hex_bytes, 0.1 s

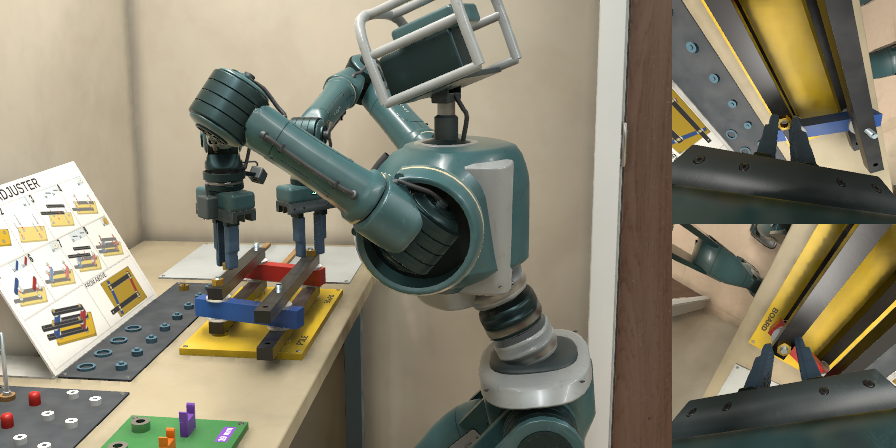R -56 407 1687, 0 100 0, -81 0 -59, 30. L -191 390 1549, -1 100 1, 64 1 -77, 16. Base. Camera 516, 0 21 98, 100 2 0

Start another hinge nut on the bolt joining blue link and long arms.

7F98058037FF7FE580B9881993A7D87FE80C83AEF0800800800
